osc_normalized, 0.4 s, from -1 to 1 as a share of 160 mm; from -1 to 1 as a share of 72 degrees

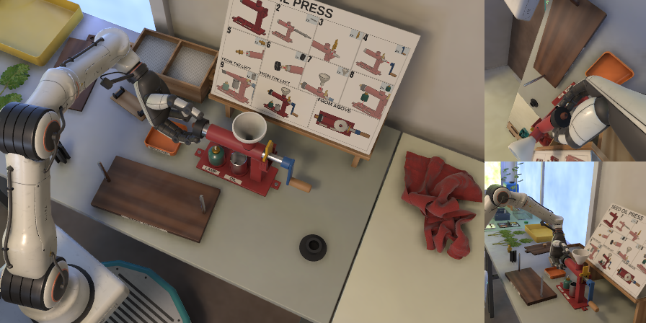R 597 -6 156, 23 -97 1, -27 -7 -96, 56, tips 23 27 177, 34 104 178, 9 104 179, -14 60 80, -31 59 73. Base. Camera 127 -540 1307, 36 29 -89, 62 -78 0

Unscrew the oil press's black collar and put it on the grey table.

[-0.005, -0.005, 0.000, 0.109, -0.447, -0.003, 0.10, -0.006, 0.015, 0.000, -0.006, 0.000, 0.001, 0.000, 0.000, 0.000, -0.004, -0.001, 0.039, 0.001, -0.011, 0.037, 0.000, 0.000, -0.001]
